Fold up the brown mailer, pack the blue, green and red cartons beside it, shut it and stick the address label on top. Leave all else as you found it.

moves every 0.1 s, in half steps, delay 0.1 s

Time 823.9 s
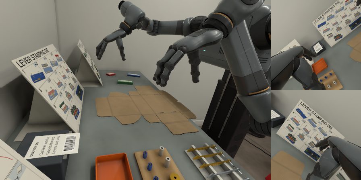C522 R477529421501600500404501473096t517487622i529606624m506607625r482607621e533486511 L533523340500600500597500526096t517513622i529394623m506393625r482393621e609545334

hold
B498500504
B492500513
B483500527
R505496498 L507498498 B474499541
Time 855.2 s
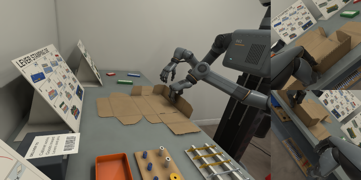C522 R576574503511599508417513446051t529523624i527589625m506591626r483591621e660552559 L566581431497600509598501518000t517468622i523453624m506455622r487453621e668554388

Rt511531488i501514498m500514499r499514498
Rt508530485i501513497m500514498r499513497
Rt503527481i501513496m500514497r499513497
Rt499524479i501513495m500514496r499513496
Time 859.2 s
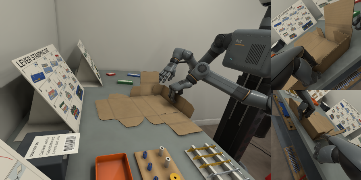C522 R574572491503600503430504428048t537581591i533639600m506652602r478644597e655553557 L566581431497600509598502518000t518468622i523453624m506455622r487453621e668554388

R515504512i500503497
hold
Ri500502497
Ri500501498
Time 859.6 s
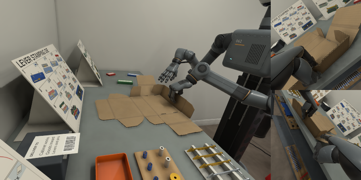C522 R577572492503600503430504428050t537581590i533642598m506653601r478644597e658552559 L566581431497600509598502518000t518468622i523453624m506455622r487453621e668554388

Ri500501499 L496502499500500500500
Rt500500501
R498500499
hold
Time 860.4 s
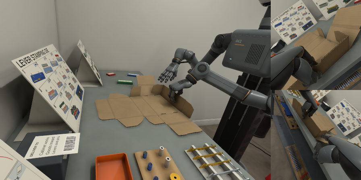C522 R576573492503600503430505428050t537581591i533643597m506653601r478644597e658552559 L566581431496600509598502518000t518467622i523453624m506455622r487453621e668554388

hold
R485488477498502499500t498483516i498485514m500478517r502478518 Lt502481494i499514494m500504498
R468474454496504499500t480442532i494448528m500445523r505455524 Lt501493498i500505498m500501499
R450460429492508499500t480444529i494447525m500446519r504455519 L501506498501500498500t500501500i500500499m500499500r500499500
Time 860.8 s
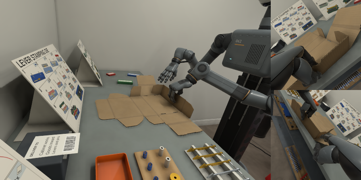C522 R573570488504600502429504429047t534563608i531624613m506629619r480623614e652553556 L566580431496600509598502518000t518468622i523453624m506455622r487453621e668554388

R439452412490510498500i496461512 L503502497500500496500t500501500i500498500r500498500
R439450408490510498500i498481502m500488501r501487501 L507464492t500501499i501494501m500498500r500497500
R446456413490510498500i499487500m500490500r501489500 L508424484501500498500t500500499i500496500m500497500r500497500
R468474428494510500500i499488500m500488500r501487500 L519418456506498500500t500503500i501490501m500492501r499493500
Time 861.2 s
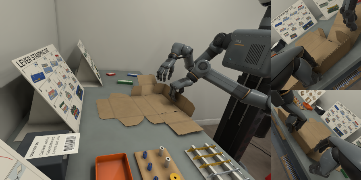C522 R561560469506600495424501434048t517523623i527582625m506593625r483591621e633554542 L567573429498600509598500518002t518471622i524452624m506453622r487450621e667553387

R492492443496510500500i499489500m500488500r501488500 L530438426510498502500t499510501i502477499m500483502r498483500
R505504453497512501500i500495500m500488500r501488500 L542462401512496502500t499516501i502474499m500480502r498478500
R507508453499512502500i500496500m500488500r501488500 L544480391512496502500t499518501i502477500m500478501r498478500
R507510453499512502500m500500499r501494500 L533510408510496502500i501485501r499487500e566502461
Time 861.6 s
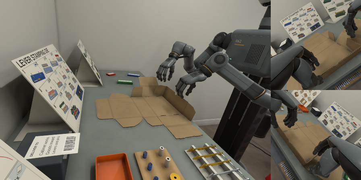C522 R560560458505600493419500441035t517523624i526572625m506577625r485575621e629555535 L575563410496598517598500521041t517486623i526427624m506431624r485428621e678554379

R508510456500512500500t501511497i499492498m500500499r500496500 L519538434506496500500t500505500m500488500r499491500
R508510458500512500500t499500500i500499500m500495500r500498500 L508562462503498499500t500499500
R508512458500512500500t500498500m500496500 L500568478t500497500
R507514460499512502500i500504501m500496500 L499546491500500500500t500497500
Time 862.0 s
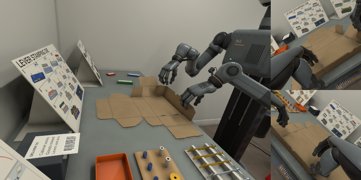C522 R562562448504600493414500449029t517525623i526569624m506573624r485571621e628556528 L577574400496598521597500522054t517490624i527419625m506420624r484419621e687555376

R505520464499510502500m500497500
R503540475500506500500
R502560490 Lt500499500
R501572498
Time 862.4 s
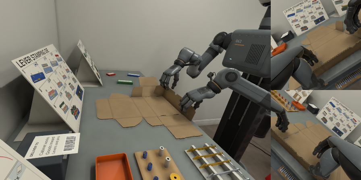C522 R563570442504600493412500453031t517523623i526571625m506571624r485571621e630557525 L577576400495598521597500522052t517488623i527419625m506419624r484419621e687555376

R499570502
R500552500
R500530500
R502512501
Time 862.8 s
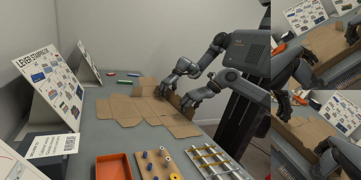C522 R562581442504600493412500453031t517523623i526571625m506571624r485571621e634559527 L577576400495598521597500522052t517488624i527419625m506419624r484419621e687555376

hold
R500500500
hold
hold
R504498491500504500500
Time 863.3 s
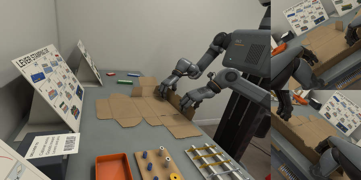C522 R563582442504600492412500453031t517523623i526571625m506571624r485571621e634559527 L577576400495598521597500522052t517488624i527419625m506419624r484419621e687555376

R507498481500508500500
R507500475500510500500
R507500477500508500500
R505500487500506500500
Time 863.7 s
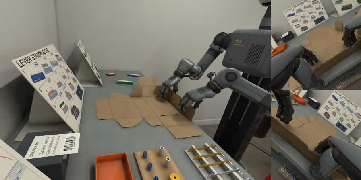C522 R564582438503600492409500458031t517523623i526571625m506571624r485571621e634559523 L577576400495598521597500522052t517488624i527419625m506419624r484419621e687555376

hold
hold
R500500500
hold
hold
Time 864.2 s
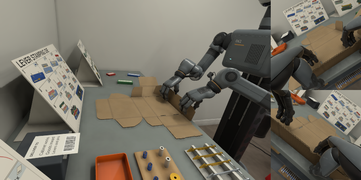C522 R564582437503600492409500460031t517523623i526571625m506571624r485571621e634560522 L577576400495598521597500522052t517488624i527419625m506419624r484419621e687555376

hold
R502498501
hold
R502500501
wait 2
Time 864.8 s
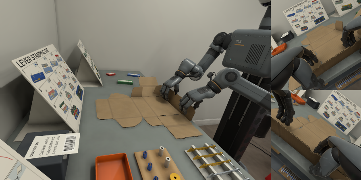C522 R564582437503600492409500460031t517523623i526571625m506571624r485571621e635560522 L577576400495598521597500522052t517488624i527419625m506419624r484419621e687555376

Rt500504500i500495500m500496500r500495500
hold
Ri500495500m500495500r500495500
Rt500503500i500495500m500495500r500495500
Ri500495500m500495500r500495500
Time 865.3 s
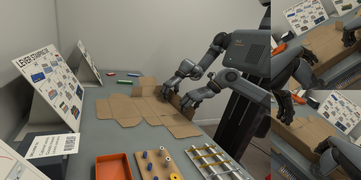C522 R564582437503600492409500460022t517527623i525565625m506565624r486565621e635560522 L577576400495598521597500522052t517488624i527419625m506419624r484419621e687555376

Rt500503500i499495500m500495500r500495500
Rt500503500i499495500m500495500r500495500
Rt500503500i499494500m500495500r500495500
Rt500503500i499494500m500495500r500495500
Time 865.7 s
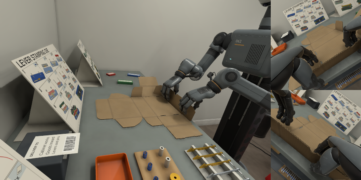C522 R564582437503600492409500460012t517530623i525558625m506559624r486558621e635560522 L577576400495598521597500522052t517488624i527419625m506419624r484419621e687555376

Rt500503500i499494499m500495500r500495500
Rt499504500i500495499m500495500r500495500
Rt499504500i500497500m500495500
Rt500504500i500498500m500497500
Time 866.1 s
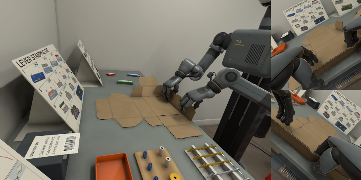C522 R564582437503600492409500460003t517534623i524553625m506553625r487553621e635560522 L577576400495598521597500522052t517488624i527419625m506419624r484419621e687555376

Rt501504499i500497499m500499499r500496500
Rt502516494i499491495m500496497r500495500
Rt503527489i499485493m500493496
Rt504529487i499483492m500493496
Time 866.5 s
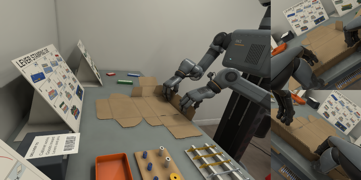C522 R564582437503600492409500460000t517536623i524552624m506551624r487549621e635560522 L577576400495598521597500522052t517488624i527419625m506419624r484419621e687555376

Ri499482492m500492496r500494497 L500500500
Rt504528487m500491496
Ri498481491
Rm500492496
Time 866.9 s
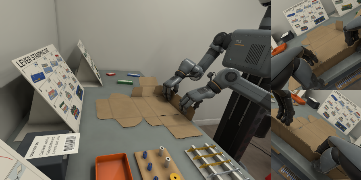C522 R564582437503600492409500460000t517537623i524551624m506550624r487548621e635560522 L577577400495598521597500522052t517488624i527419625m506419624r484419621e687555376

R500504500 L498498493500502500500
R500512500 L496496483500506500500
R500518500 L487494473500510500500
R500522500 L474494468502512501500
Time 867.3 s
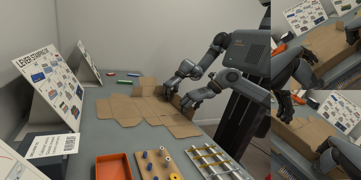C522 R564582437502600491409499460000t517537623i524551624m506550624r487548621e635560522 L576576397496598521598500519052t517488624i527419625m506419624r484419621e686553374

R500524500 L459494472506514502500
L451496483511518500500
Rt504529486i499483491r500496498 L443494497515520501500
L442494512515518501500
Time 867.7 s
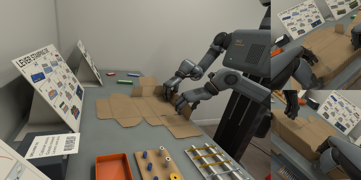C522 R564582437502600491409498460000t517537623i524551624m506550623r487547621e635560522 L567574394499596528600500506054t517489624i527419625m506419624r484419621e678549371

L448494525508516501500
L456494537500510500500t501497500
L467496547491504501500
L478498552485500501500t501496500
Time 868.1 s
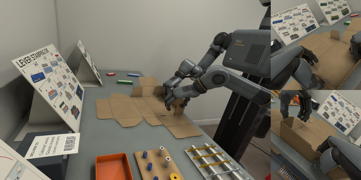C522 R564582437502600491409498459000t517537622i524551624m506550623r487548621e635560522 L558573401501596528600500498054t516490623i527419625m506419624r484419621e668547374

L492500555483500500500
L506504556483500500500t502496500
L512506547487498501500
L512506530491498501500t502499500
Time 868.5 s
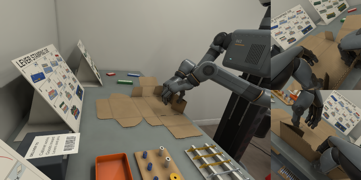C522 R564582437502600491409498459000t517537622i524551624m506550623r487547621e635560522 L559573412500599517600500498049t517485623i527419625m506419624r484419621e666548378

L509506516494500500500
L504506506t501502500
L497498501
L492488499t500503500
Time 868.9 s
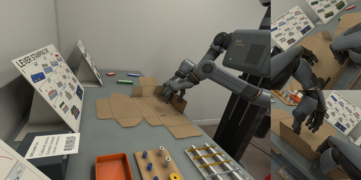C522 R564582437502600491409498459000t517537623i524551624m506549623r487547621e635560522 L560573414500599514600500498049t518485623i527419625m506419624r484419621e666549378

L487464489501498503500
L481436471501496509500t500503500
L471434448504496517500
L456462425512496524500t500501500
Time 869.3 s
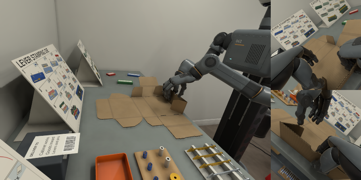C522 R564582437502600491409498459000t517537622i524551624m506549623r487547621e635560522 L556562408493599515600507500052t517488623i527419625m506419624r484419621e664546376

L441496407518496526500t499500500
L429520400522498528500
L423534398523498528500
L423538398525498529500
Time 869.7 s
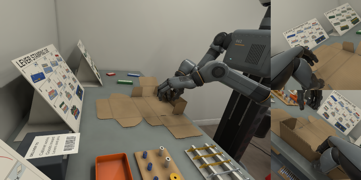C522 R564582437502600491409498459000t517537622i524551624m506549623r487547621e635560522 L542563389474592529596526504052t517488623i527419625m506419624r484419621e665544373

L428538404523498528500
L433534412522498526500
L452526436516500519500
L475512469
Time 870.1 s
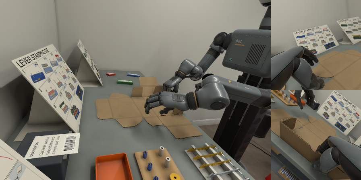C522 R564582437502600491409498460000t517537622i524551624m506549623r487547621e635560522 L529569371458580542590542510052t517488623i527419625m506419624r484419621e656538372

hold
hold
hold
hold
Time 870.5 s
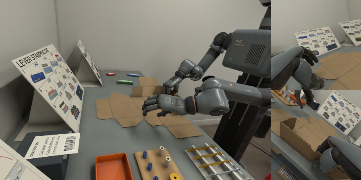C522 R564582437502600491409498459000t517537622i524551624m506549623r487547621e635560522 L528569370457580542590543510052t517488623i527419625m506419624r484419621e656537373

hold
L494508498
hold
hold
hold
